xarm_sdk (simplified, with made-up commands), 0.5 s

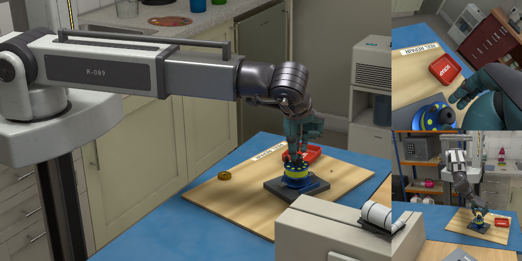R 589 294 108, 0 -1 -100, -24 97 -1, 31, tips 15 24 122, 24 70 123, 7 70 123, -8 29 70, -17 31 61. Camera 1248 -819 751, -59 69 -41, 77 63 -6
arm.set_servo_cartesian([589.3, 293.6, 108.3, -179.2, 0.0, -166.0])
arm.set_gripper_position(282)
arm.move_thumb(15.4, 23.7, 121.8)
arm.move_index(23.7, 69.6, 123.5)
arm.move_middle(6.5, 69.6, 123.0)
arm.move_ring(-8.2, 29.1, 70.3)
arm.move_little(-17.4, 30.9, 61.1)

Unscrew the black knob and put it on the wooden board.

arm.set_servo_cartesian([588.4, 293.6, 108.8, -179.9, 0.6, -230.9])
arm.set_gripper_position(301)
arm.move_thumb(15.3, 23.6, 121.6)
arm.move_index(23.7, 71.8, 123.0)
arm.move_middle(6.5, 71.5, 123.4)
arm.move_ring(-8.4, 31.3, 77.0)
arm.move_little(-17.5, 32.2, 66.8)
